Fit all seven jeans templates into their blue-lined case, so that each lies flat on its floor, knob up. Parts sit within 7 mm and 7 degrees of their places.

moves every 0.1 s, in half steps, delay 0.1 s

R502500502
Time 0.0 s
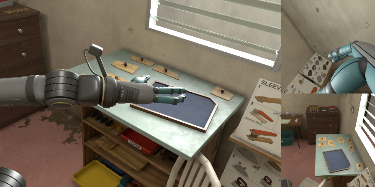C532 R521578379565518574576496435081t513490603i518589604m503590605e395594363

Rm500499500
Ri498500500m500484499
Ri496500500m500463488
Ri496500500m501453468
Ri497500500m502465463
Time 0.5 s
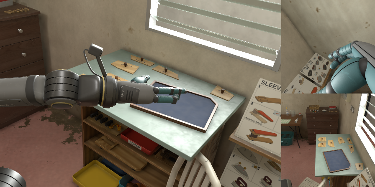C532 R521578379565517574576496435073t513490603i515589604m503561599e395594362

hold
hold
Rm500499494
Rm500500496
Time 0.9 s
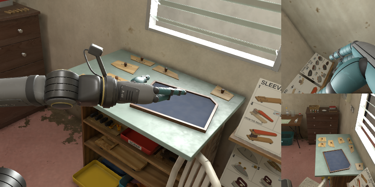C532 R521578379565517574576496435061t513490603i513589604m505536566e395594362

B502502500
B507508500
Rm500500499 B514516500
B521524500
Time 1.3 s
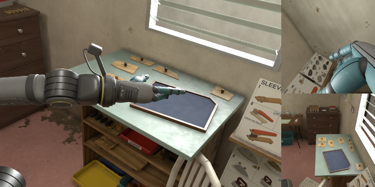C532 R520578381565517574576496435061t513489603i513589604m505536563e394594364

B528531500
B533538500
B538543501
B541547501
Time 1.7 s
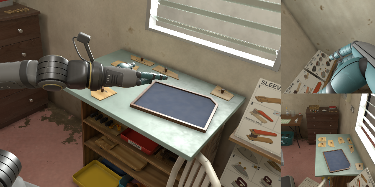C532 R511578398565517574576496435061t513489603i513589604m505536562e386594379

B544550500
B545552500
B546552500
B545550500
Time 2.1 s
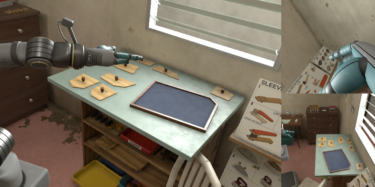C532 R496578423564517574576496435061t513489603i513589604m505536562e372594403

B542548500
B539544501
B534539501
B529533500
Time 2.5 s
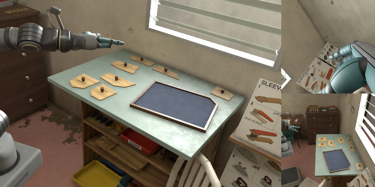C532 R483578446564517575576496435061t513489603i513589604m505536562e359594426

B523526500
B517519500
B509511500
B505503499
